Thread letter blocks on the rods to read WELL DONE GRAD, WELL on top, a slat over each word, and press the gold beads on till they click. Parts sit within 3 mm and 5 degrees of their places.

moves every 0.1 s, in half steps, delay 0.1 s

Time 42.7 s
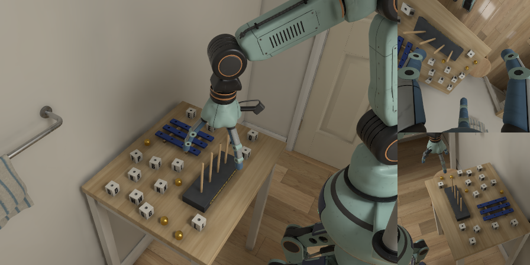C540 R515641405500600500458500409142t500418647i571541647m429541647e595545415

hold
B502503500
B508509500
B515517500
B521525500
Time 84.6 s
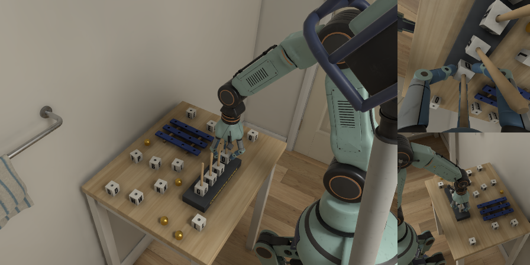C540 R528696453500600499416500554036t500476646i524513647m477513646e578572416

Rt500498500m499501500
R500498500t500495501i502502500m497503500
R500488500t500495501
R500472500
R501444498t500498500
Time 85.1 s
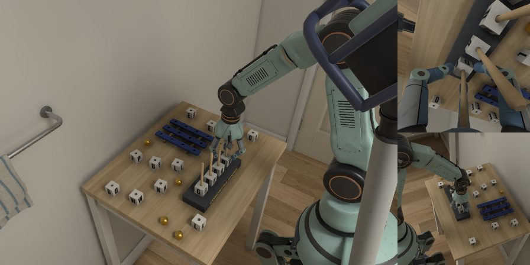C540 R528695453500600499416500554043t500471646i526515647m474515646e579571416

R501420498
R500410500500502500500
R500412500498506499500
R499422502498518499500
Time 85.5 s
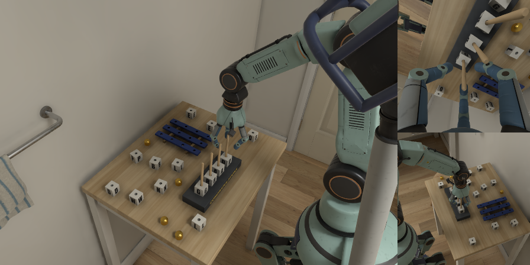C540 R528680452499600500416500555047t500468646i527516647m473516646e587569410

R495434504500530500500
R481454513500536500500
R466472523500536500500
R458500531500536500500
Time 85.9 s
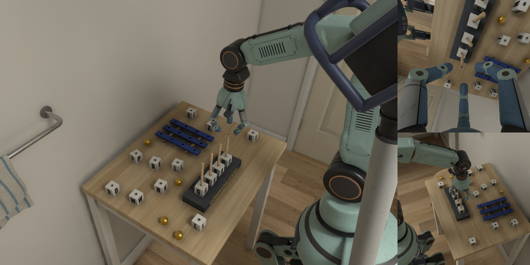C540 R526665454499600500428500570047t500468646i527516647m473516646e591568407

R458524531500538500500
R459536530500538500500
R460540528500536500500
R460542528500536500500
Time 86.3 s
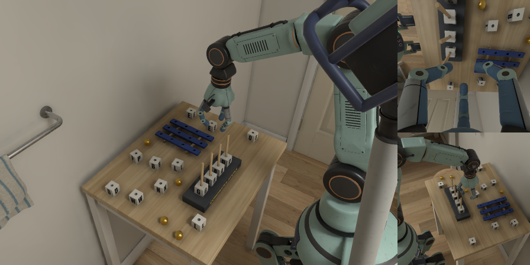C540 R517668460500600499451500587047t500468646i527516647m473516646e582570414

R461544526500538500500
R464544526502538501500
R464544526502536501500
R463542527502536501500
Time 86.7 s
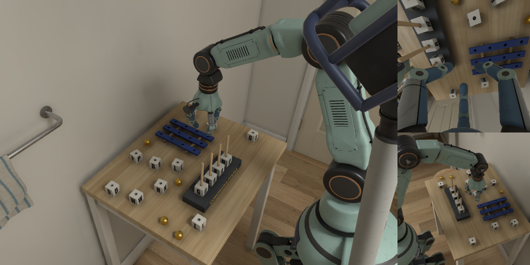C540 R509678466500600500477500597048t500468646i527516647m473516646e572575421

R461544526500538500500
R461544526500538500500
R463544527502538501500
R464542526502536501500
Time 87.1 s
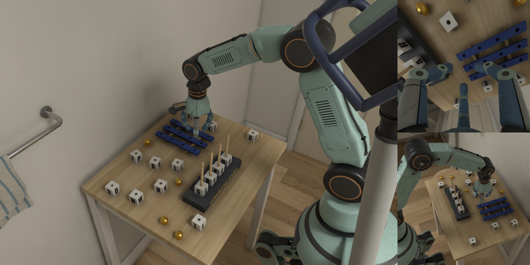C540 R500687471501600500505500600048t500468646i527516647m473516646e562582428

R464542526500536503500
R461544526499538502500
R464542526500536500500
R465540524502534501500
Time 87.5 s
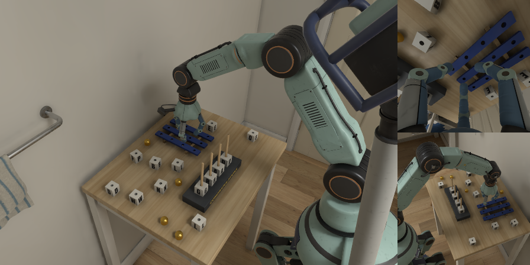C540 R493695476500600500529500596048t500468646i527516647m473516646e553590434

R468536521502532501500
R475526517500524500500
R486516509500514500500
R494508505
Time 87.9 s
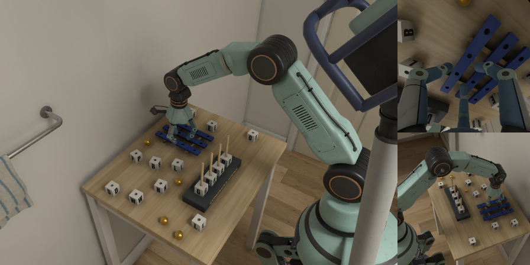C540 R486704482501600500553500585048t500468646i527516647m473516646e547597439

hold
hold
hold
R503510500
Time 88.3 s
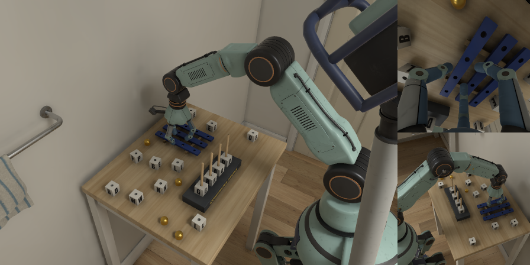C540 R485705482500600500555500583048t500468646i527516647m473516646e546599439

R503520500t500504500i497498500m503498500
R502522501t500503500i495497499m504497499
R500518500t500503500i497498500m503498500
R500510500t500502499i496498499m504498499
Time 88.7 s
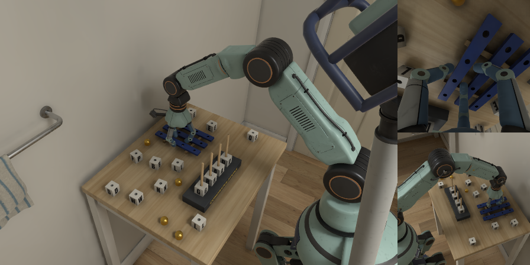C540 R485708482500600500555500583043t500471646i525515647m475515646e545600440

Rt500499500i501500500m499501500
Rt500503499i496498499m503498499
Rt500503501i497498501m503498501
Rt500509501
Rt500500501i497498501m503498501
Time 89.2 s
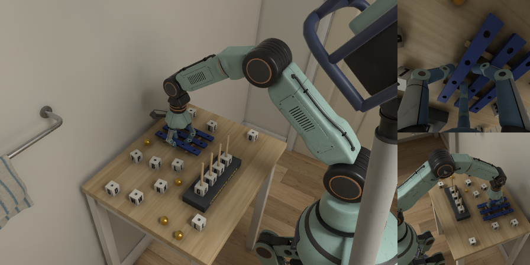C540 R485710482500600500555500583037t500473646i522513646m477513646e545600440

Rt500498500i499500500m504497500
R500502500500502500500t500504499i497498499m503498499
Rt500509498i494496497m505496497
hold
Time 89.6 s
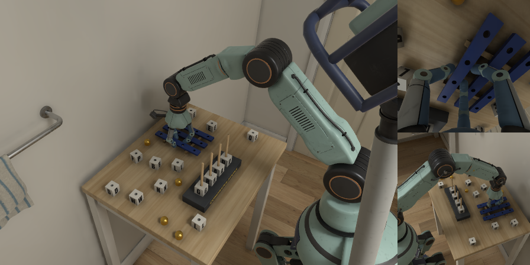C540 R485710482500600500555500583033t500473647i520512647m481511647e545600440

Rm504496498
hold
Ri498496499
Rm502496499
hold
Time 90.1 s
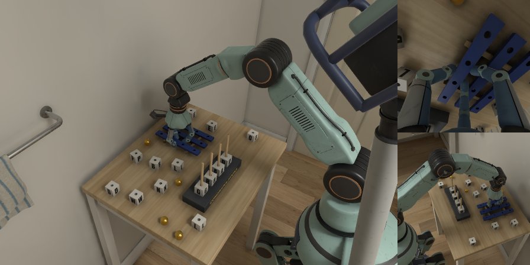C540 R485710482500600500556500583028t500476647i517512646m483512646e545600440

R500498500
R500488500
R500476500500496500500
R501458498500486500500
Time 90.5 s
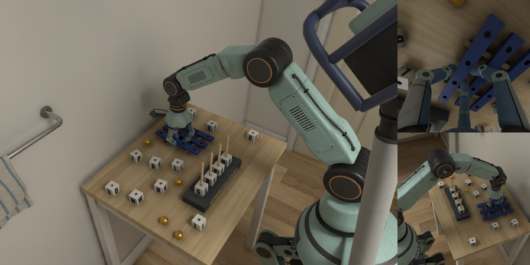C540 R485708482500600500556500583028t500476647i517512646m483512646e545600440

R501444498500474500500
R504436498500466500500
R504436495500464500500
R505436494500464500500
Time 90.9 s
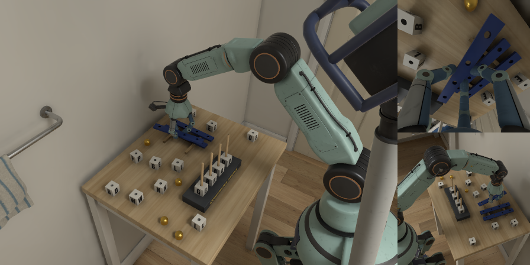C540 R486696482500600500538500592028t500476647i517512646m483512646e549595437

R507436490500464500500
R509438487500466500500t500507497i499495499m501496499
R511440481500466500500
R515444476500466500500
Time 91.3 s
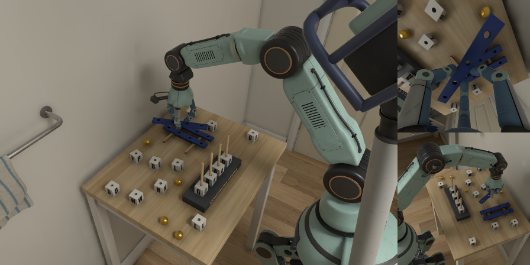C540 R487683480500600500512500599028t500476647i517512646m483512646e554589434

R518446471498466499500
R522452466500466497500i497496498m503497498
R527460460501464498500
R530470455500464500500
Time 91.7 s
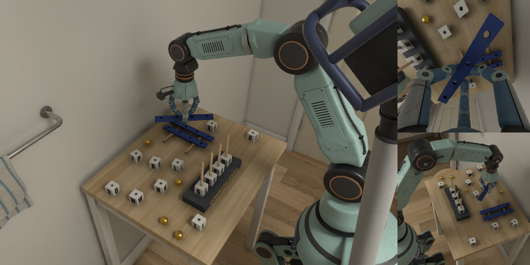C540 R492671473500600500486500599028t500476647i517512646m483512646e560583428

R534476450498466499500
R533486447498466499500m501496499
R534494446500464500500
R535496449500466500500
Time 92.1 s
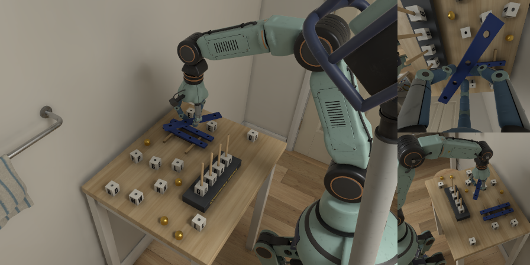C540 R499667462500600500460500592027t500476647i517512646m484512645e569576421

R536496447498466499500
R536496447498466499500
R536496447498464499500
R535498449500466500500
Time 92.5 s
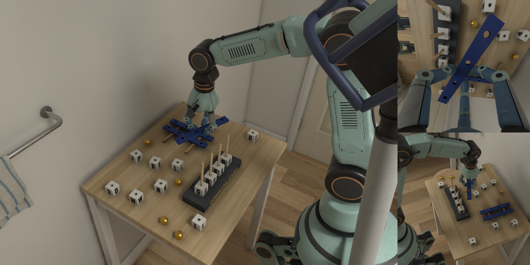C540 R507666451500600500438500578027t500476647i516512646m484512645e578572414

R533502447500466500500
R532506452498468499500
R528508458498472499500
R518510471500480500500m500495499
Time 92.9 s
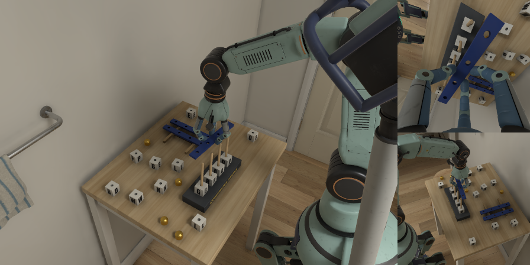C540 R514667440500600500420500561027t500476647i516512646m484512645e586569410

R509510484500488500500
R504506495498494499500
R500502500m502497499
hold
